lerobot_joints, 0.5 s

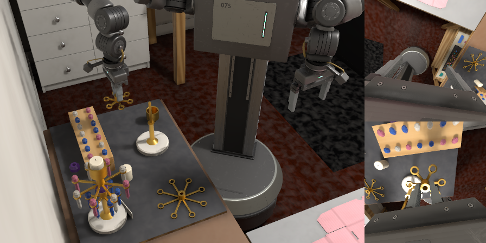R joints 123 56 -122 125 -76 12 22, 422 -379 214, 0 0 -100, -73 -69 0, 23. L joints 140 34 -125 128 -62 29 -139, 419 248 312, 0 0 -100, 67 -74 0, 110. Torso joints 685. Base. Camera 1465 125 1116, -72 -19 -67, -25 97 0
{"right_j1.pos": 123.3, "right_j2.pos": 55.9, "right_j3.pos": -122.5, "right_j4.pos": 125.0, "right_j5.pos": -76.3, "right_j6.pos": 12.3, "right_j7.pos": 21.9, "right_grip.pos": 21, "left_j1.pos": 139.6, "left_j2.pos": 33.9, "left_j3.pos": -125.5, "left_j4.pos": 127.7, "left_j5.pos": -62.0, "left_j6.pos": 28.9, "left_j7.pos": -139.4, "left_grip.pos": 100, "t1.pos": 684.9, "forward.pos": 0.0, "left.pos": 0.0, "turn_left.pos": 0.0}

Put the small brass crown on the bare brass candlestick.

{"right_j1.pos": 127.6, "right_j2.pos": 39.9, "right_j3.pos": -118.8, "right_j4.pos": 125.7, "right_j5.pos": -70.8, "right_j6.pos": 20.9, "right_j7.pos": 37.2, "right_grip.pos": 12, "left_j1.pos": 139.6, "left_j2.pos": 33.8, "left_j3.pos": -125.5, "left_j4.pos": 127.8, "left_j5.pos": -62.0, "left_j6.pos": 28.8, "left_j7.pos": -139.3, "left_grip.pos": 100, "t1.pos": 685.6, "forward.pos": 0.3, "left.pos": 0.0, "turn_left.pos": 0.0}
